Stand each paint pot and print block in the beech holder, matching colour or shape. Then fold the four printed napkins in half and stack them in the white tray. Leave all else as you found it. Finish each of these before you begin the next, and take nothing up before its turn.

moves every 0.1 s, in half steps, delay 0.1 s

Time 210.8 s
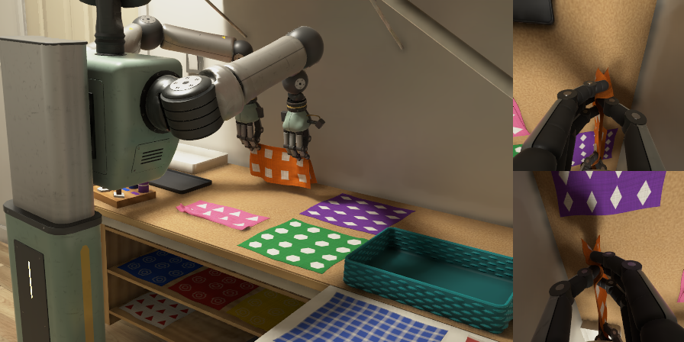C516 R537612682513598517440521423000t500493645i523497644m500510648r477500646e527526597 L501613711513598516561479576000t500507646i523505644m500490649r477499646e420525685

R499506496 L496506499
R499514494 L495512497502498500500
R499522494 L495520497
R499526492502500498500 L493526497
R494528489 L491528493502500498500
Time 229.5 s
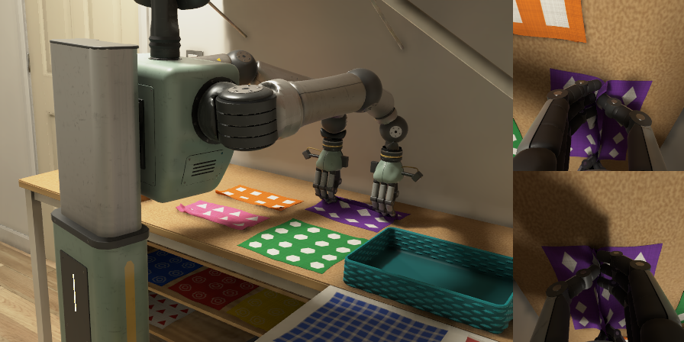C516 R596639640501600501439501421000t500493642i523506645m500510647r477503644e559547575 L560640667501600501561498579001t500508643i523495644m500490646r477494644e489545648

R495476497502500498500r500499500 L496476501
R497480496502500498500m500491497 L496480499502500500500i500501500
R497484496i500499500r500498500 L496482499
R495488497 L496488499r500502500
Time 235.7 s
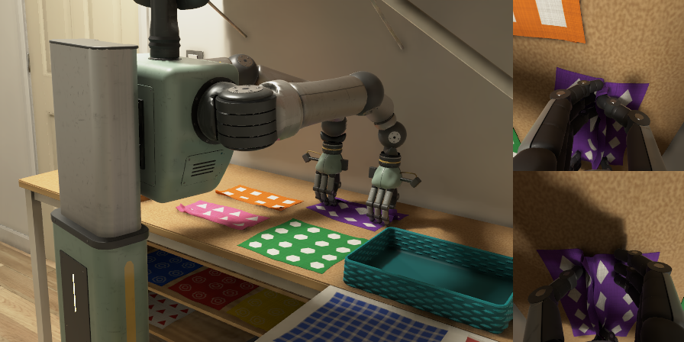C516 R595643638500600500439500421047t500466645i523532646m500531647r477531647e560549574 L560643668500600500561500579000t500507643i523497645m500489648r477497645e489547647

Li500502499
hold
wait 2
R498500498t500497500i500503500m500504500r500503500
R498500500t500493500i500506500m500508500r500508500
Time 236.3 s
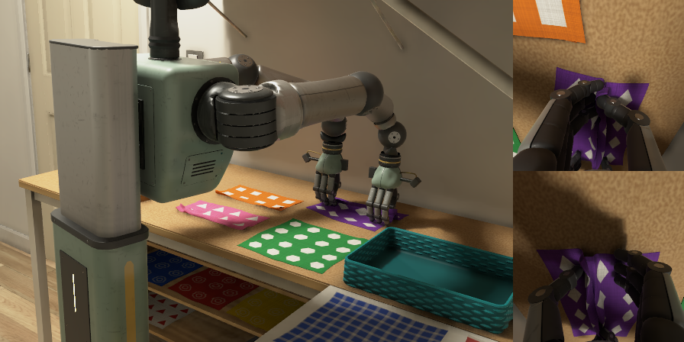C516 R595643638500600500439500421047t500466645i523532646m500532647r477531647e559549574 L560643668500600500561500579000t500507643i523498644m500489648r477497645e489547647

R498500500t500488500i500509500m500513500r500511500
R498500500t500484499i500511500m500516499r500513500
Rt500481499i500512500m500519499r500516500
R500500498i500512500m500520498r500518499
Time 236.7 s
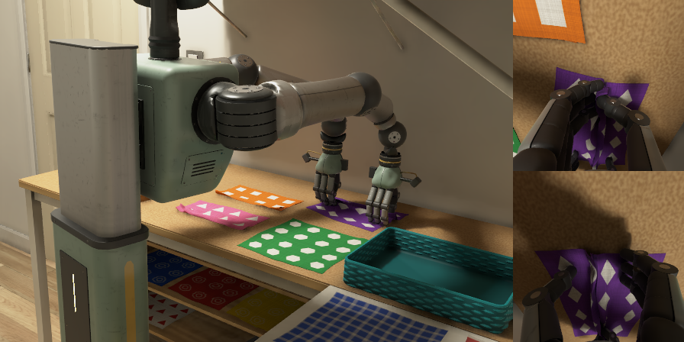C516 R595643639500600500439500421072t500455645i523542647m500545646r477542647e559549575 L560643668500600500561500579000t500507643i523498644m500489648r477497645e489547647

R500500500t500490500i500512500m500514499r500520498
R500498500t500494501i500510500m500505501r500519498
R498498500m500499501r500514498
R498498500t500497500r500499501
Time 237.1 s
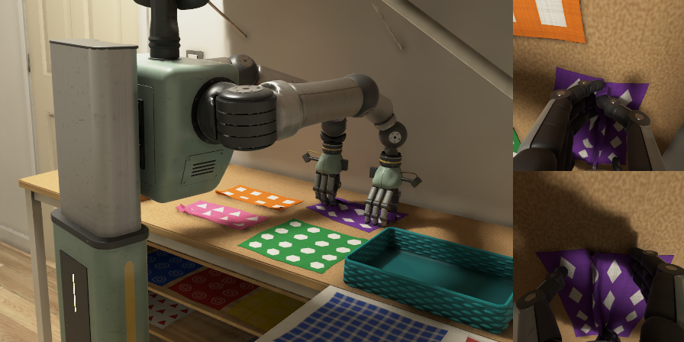C516 R596643639500600500439500421100t500443645i523555647m500560646r477565645e558550577 L560643668500600500561500579000t500507643i523498644m500489648r477497645e489547647

R498498500t500497500r500492502
R500498500r500491502
R500498500 Lt500490496
Rr500497500
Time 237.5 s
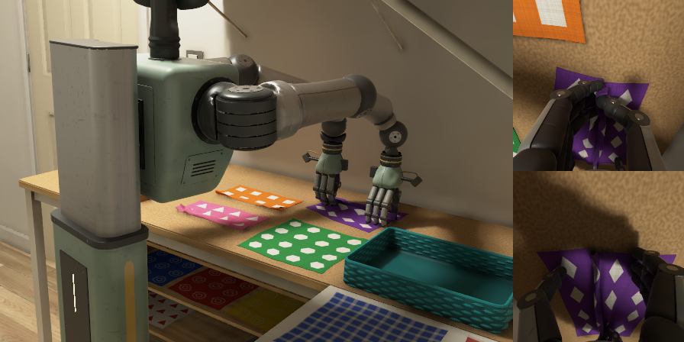C516 R596643640500600500439500421100t500440645i523557647m500558646r477560647e556551578 L560643668500600500561500579000t500507643i523498644m500489648r477497645e489547647

R498500498
R498498500t500502500i500499500m500497500
R498498500t500506501i500496501m500495501r500498501 Lr500502499
R498500498t500501500i500501500m500500501r500500501
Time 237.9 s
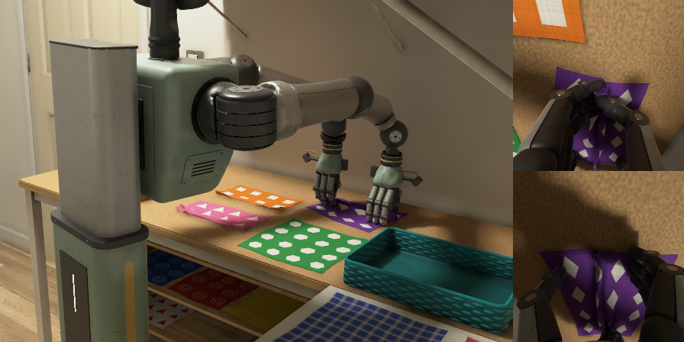C516 R597643641500600500439500421098t500441645i523557647m500557646r477557647e555552579 L560643668500600500561500579000t500507644i523498644m500489648r477497645e489547647

Rt500499500r500501500
Rm500502500 L495502497
Rr500500499
hold
Rt500498499
Rm500501499
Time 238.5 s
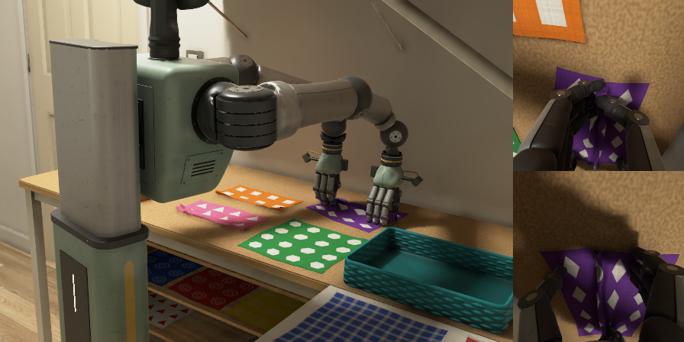C516 R597643641500600500439500421098t500441645i523558647m500557647r477557646e555552579 L560643668500600500561500579000t500507644i523498644m500489648r477498644e489547647

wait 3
R495500495
hold
hold
Rt500501500
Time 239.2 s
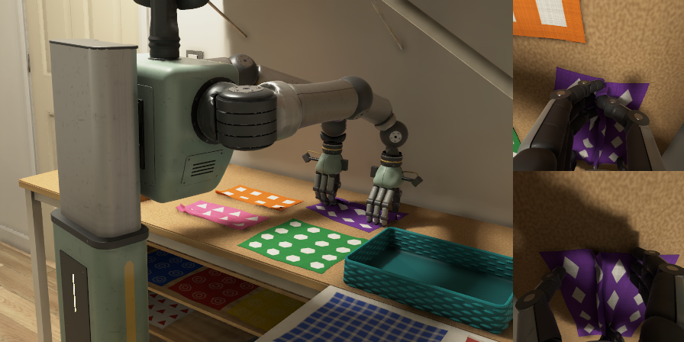C516 R597643641500600500439500421100t500440644i523558647m500558646r477557646e555552579 L560643668500600500561500579000t500507644i523498644m500489648r477498644e489547647

Rm500500501
R497500496
R497502496r500501501
R495504495t500501501m500499500
hold
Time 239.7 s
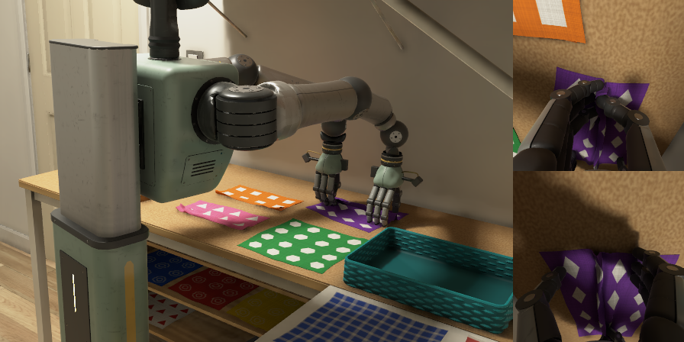C516 R597643641500600500439500421100t500440644i523558647m500558647r477558647e554552580 L560643668500600500561500579000t500507644i523498644m500489648r477498644e489547647

hold
R497504496r500501500
Rr500501499
Rt500502500
Rt500497500i500504500m500505500r500505499
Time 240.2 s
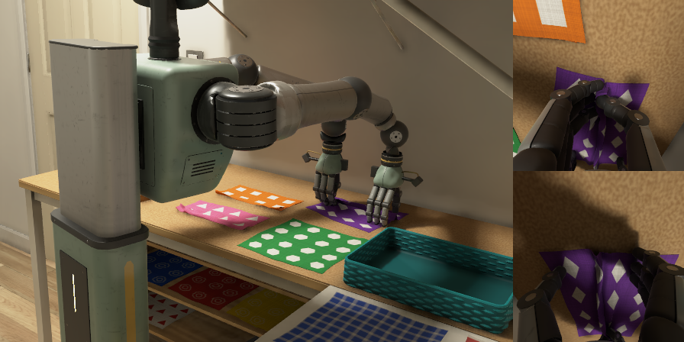C516 R597643641500600500439500421099t500440645i523558647m500557647r477557647e554553580 L560643668500600500561500579000t500507644i523498644m500489648r477498644e489547647

Rt500492500i500507500m500509500r500510500
Rt500487500i500510500m500514500r500512500
Rt500486499i500509500m500514499
Rt500488499i500507501m500514498r500506501
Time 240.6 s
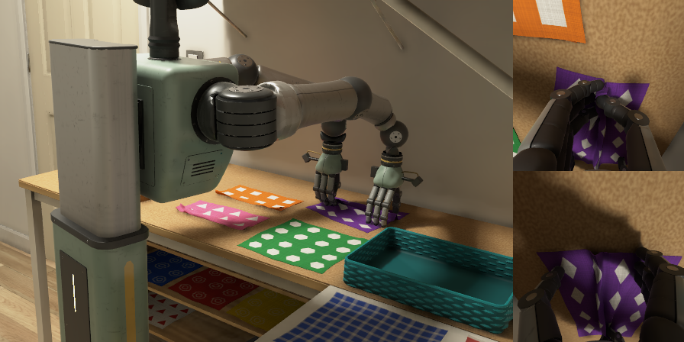C516 R597644641500600500439500421112t500436646i523565647m500565647r477567646e555552579 L560643668500600500561500579000t500507644i523498644m500489648r477498644e490548647

Rt500493499i500506499m500511497r500505500
Ri500504500m500503500
Rt500499500m500496502
Rt500500501m500494502
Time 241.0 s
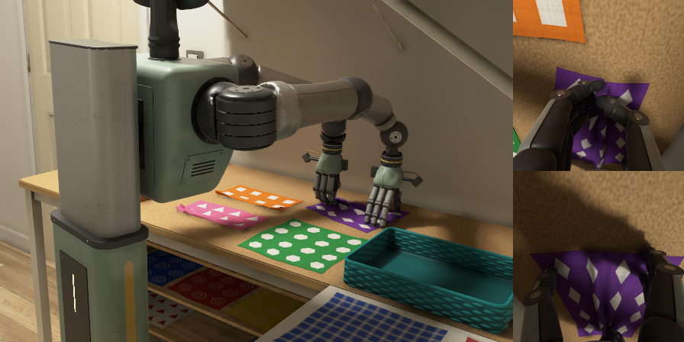C516 R597644641501600500439500421126t500426645i523573647m500580644r477573647e555552579 L560643668500600500561500579000t500507644i523498644m500489648r477498644e490548647

Rt500501501r500502500
R495504495i500499500
hold
Rm500498501r500499500
Rt500499500
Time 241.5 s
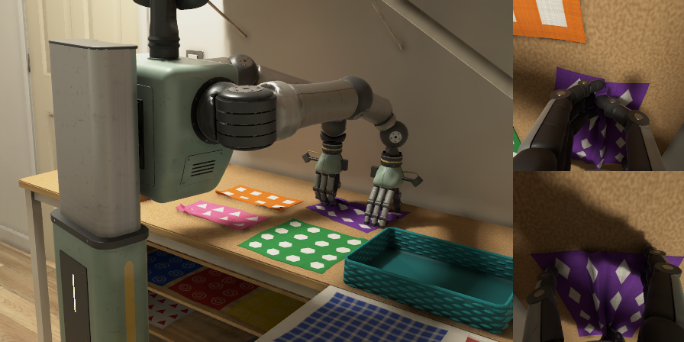C516 R597644641501600500439501421126t500427646i523574647m500575646r477575646e555552579 L560643668500600500561500579000t500507644i523498644m500489648r477498644e490548647

hold
Rt500499499r500499500
hold
Rt500498499
hold
Rm500498501
hold
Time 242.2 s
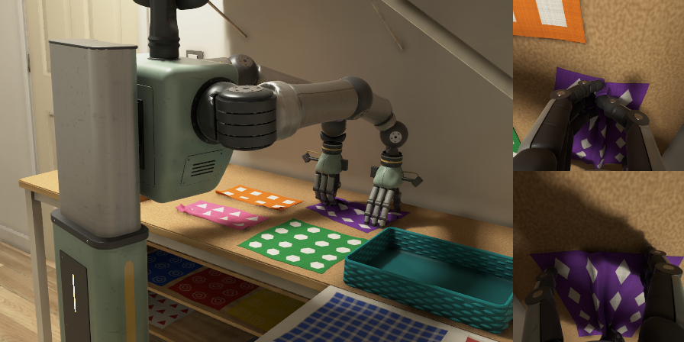C516 R597644641501600500439500421126t500426645i523574647m500574647r477574646e555552579 L560643667500600500561500579000t500507644i523498644m500489648r477498644e490548647

Rm500498500
hold
Rt500498499
hold
R495502497m500498501
R495498497
R495492497
R497490494t500499500m500499501
R497488494m500501500
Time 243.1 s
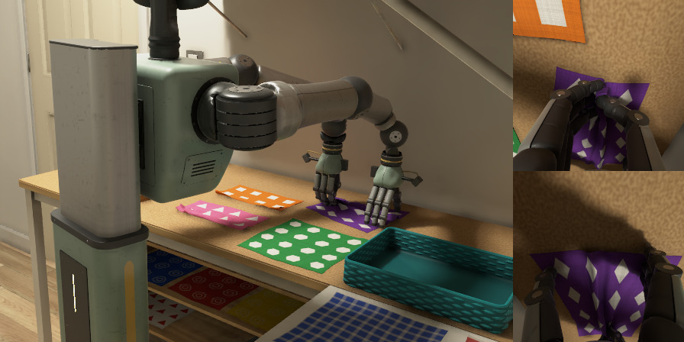C516 R597643641500600500439500421126t500425645i523574647m500572647r477574646e555552579 L560644668500600500561500579000t500507644i523498644m500489648r477498644e490548647

R495488497
R495492497
hold
hold
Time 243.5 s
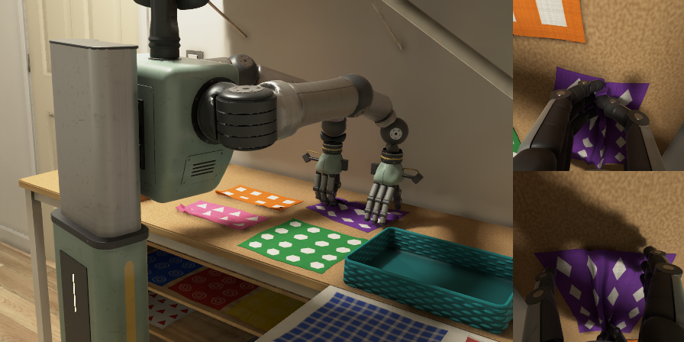C516 R597641641500600500439500421126t500424645i523574647m500573647r477574646e555551579 L560643668500600500561500579000t500507644i523498644m500489648r477498644e489547647

hold
R495498495t500504500i500497500m500497500r500496500
R493498495t500507500i500493500m500494500r500492500
Rt500510500i500491500m500491500r500490500
R493498497t500510499i500490499m500490499r500490500
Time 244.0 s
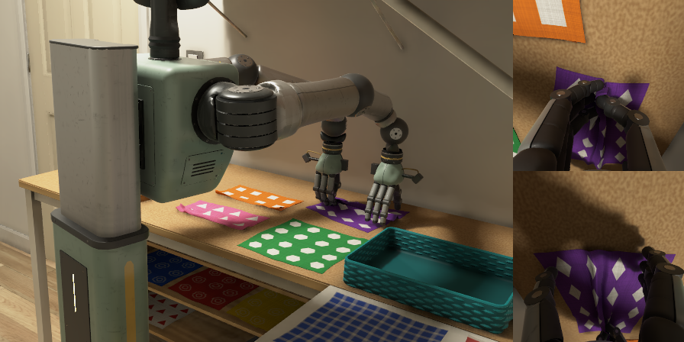C516 R597641640500600500439500421124t500428645i523570647m500570647r477569647e555550579 L560643668500600500561500579000t500507644i523498644m500489648r477498644e489547647

R493496497t500509499i500490499m500490499r500490500
R493496495t500508500i500490500m500490500r500490500
Rt500507500i500490500m500490500r500489500
R493498495t500506500i500489500m500489500r500489500
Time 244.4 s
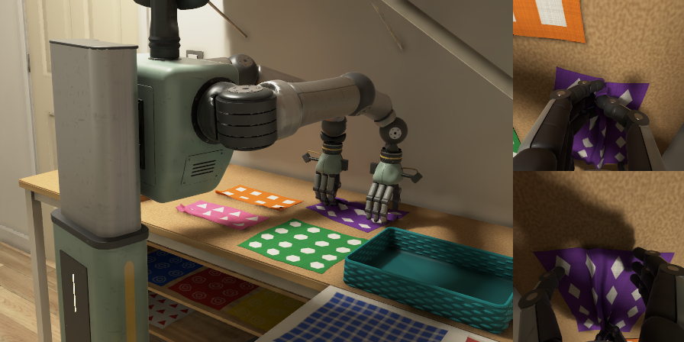C516 R596641640500600500439500421100t500439645i523557646m500557647r477557647e556550578 L560643668500600500561500579000t500507644i523498644m500489648r477498644e489547647

Rt500507500i500489500m500489500r500488500
Rt500508500i500489500m500489500r500488500
R495498495t500509500i500488500m500489500r500488500
R493498495t500509500i500488500m500488500r500489500
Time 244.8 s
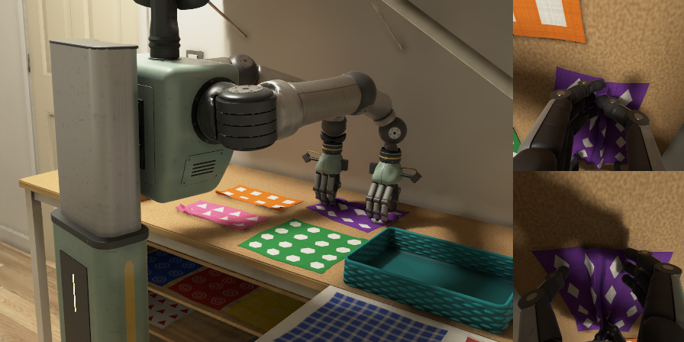C516 R596641640500600500439500421080t500446645i523544647m500544647r477543647e556549578 L560643668500600500561500579000t500507644i523498644m500489648r477498644e489547647

Rt500510500i500495500m500495500r500495500
R493498497t500510500i500495500m500495500r500495500
R493496497t500510500m500496500
Rt500510500i500497500
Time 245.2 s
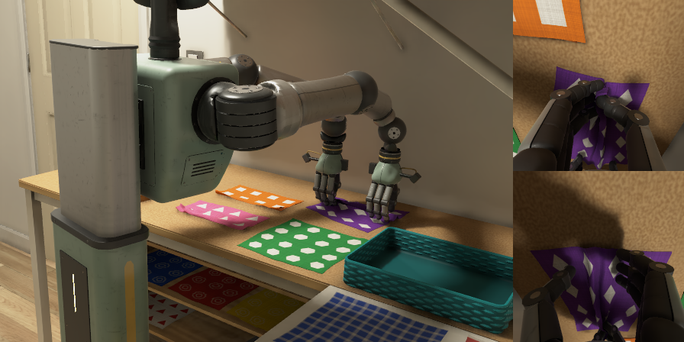C516 R595641640500600500439500421060t500457645i523534647m500535647r477533647e557549577 L560643668500600500561500579000t500507644i523498644m500489648r477498644e489547647

R495498495t500502500r500498500
R493498495t500506499i500495499m500496499r500496499
Rt500503500i500499500m500499500r500500499
R493496497t500503499i500499500m500499500r500499500
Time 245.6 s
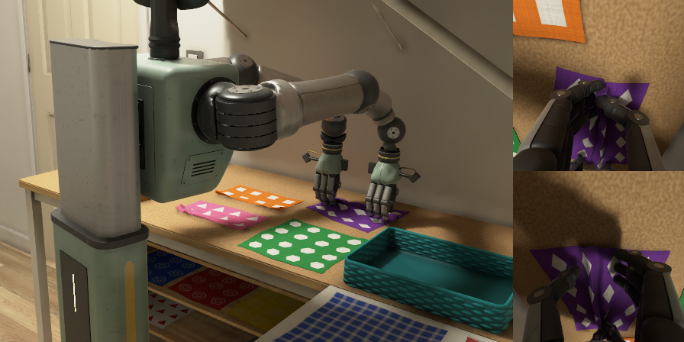C516 R595641640500600500439500421049t500464645i523531646m500531647r477530647e558548576 L560643668500600500561500579000t500507644i523498644m500489648r477498644e489547647

Rt500502500i500501500m500502500r500502500
R495498497i500501500m500501500r500501501
R495498497
R493498497
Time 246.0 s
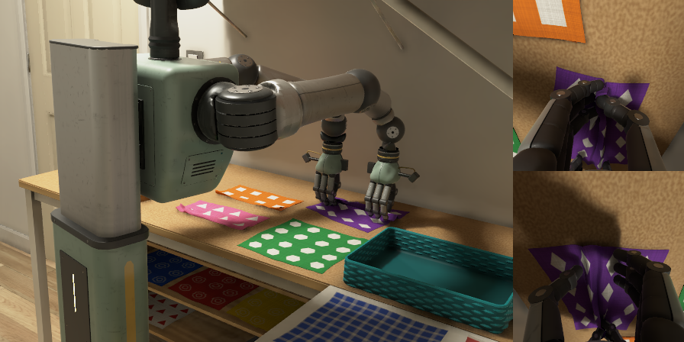C516 R594640640500600500439500421046t500467645i523531646m500531647r477531647e558548576 L560643668500600500561500579000t500507644i523498644m500489648r477498644e489547647

R493498495
hold
hold
hold
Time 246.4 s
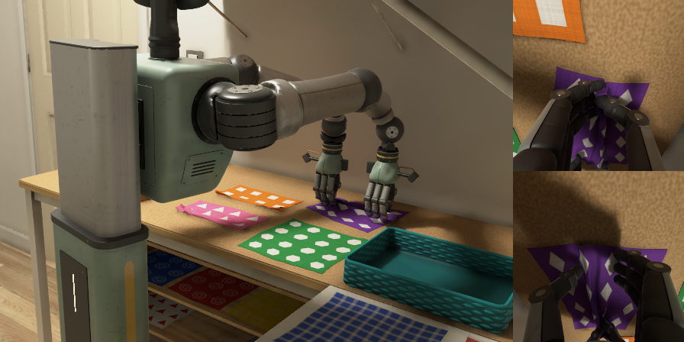C516 R594640639500600500439500421046t500467645i523531646m500531647r477531647e559547575 L560643668500600500561500579000t500507644i523498644m500489648r477498644e489547647

hold
hold
R496498499
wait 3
R498500498
R498502498
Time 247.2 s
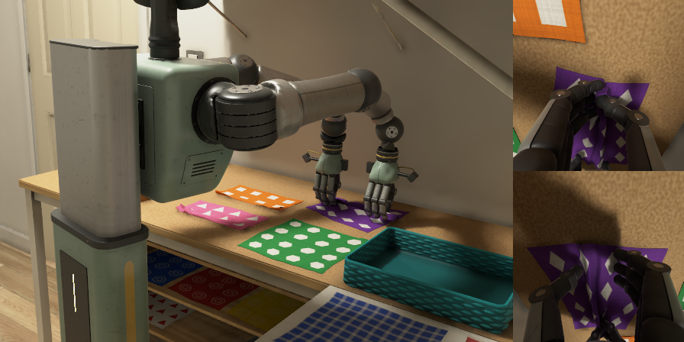C516 R593640640500600500439500421046t500467645i523531646m500531647r477531647e558547575 L560643668500600500561500579000t500507644i523498644m500489648r477498644e489547647

R497506496
R497508496
R497508496
R495508497
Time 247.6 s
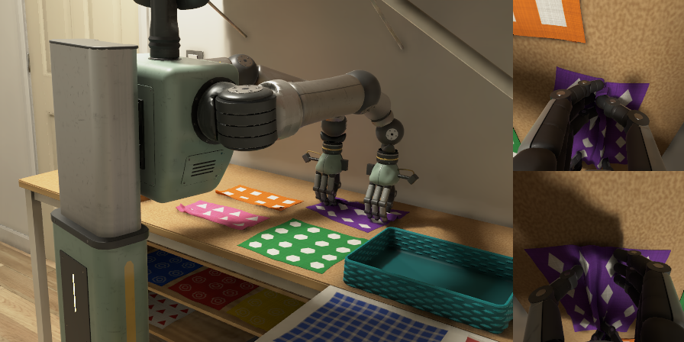C516 R594642640500600500439500421046t500467645i523531646m500531647r477531647e558548576 L560643668500600500561500579000t500507644i523498644m500489648r477498644e489547647

R495508497
R497506496
R497504496
R497504496
hold
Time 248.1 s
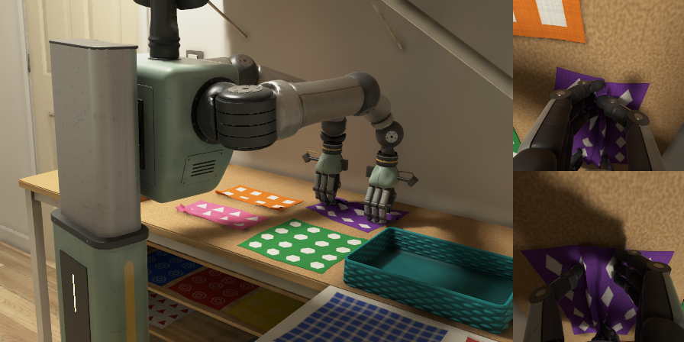C516 R593643640500600500439500421046t500467645i523531646m500531647r477531647e558549576 L560643668500600500561500579000t500507644i523498644m500489648r477498644e489547647

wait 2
Rt500503500i500497500m500497500r500496500
Rt500507500i500493500m500493500r500493500
Rt500510500i500490500m500490500r500489500
Rt500512500i500489500m500489500r500487500
Rt500503499i500499500m500499500r500498499
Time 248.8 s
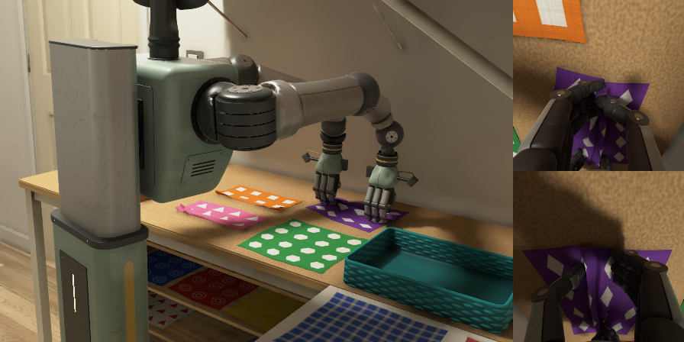C516 R593643640500600500439500421036t500471645i523525646m500525647r477528647e558549576 L560643668500600500561500579000t500507644i523498644m500489648r477498644e490548647

R498506498t500508498i500497499m500497499r500494498
Rt500512496i500494498m500494498r500491497
Rt500513496i500493498m500492498r500489498
Ri500494499
